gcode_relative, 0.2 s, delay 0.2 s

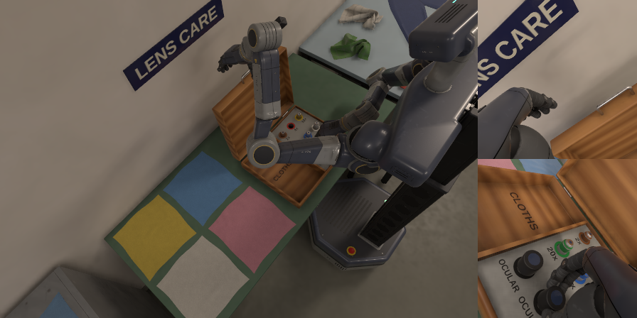R 265 58 62, -2 2 -100, 86 50 0, 23, tips 15 25 124, 25 63 126, 6 64 125, -10 43 56, -22 41 51. L 519 244 486, 0 0 -100, -100 0 0, 96, tips 15 12 123, 21 -106 124, 4 -106 125, -13 -107 122, -28 -104 102. Base. Camera -4 732 1224, 39 -29 -87, -74 -66 -11

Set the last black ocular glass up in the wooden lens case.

T1 G91 G1 X0.0 Y0.0 Z0.0 A0.0 B0.0 C0.0 S27.5
T1 M100 (thumb) -1.6 -6.5 0.7
T1 M100 (index) 0.6 4.9 0.6
T1 M100 (middle) 0.0 4.1 0.5
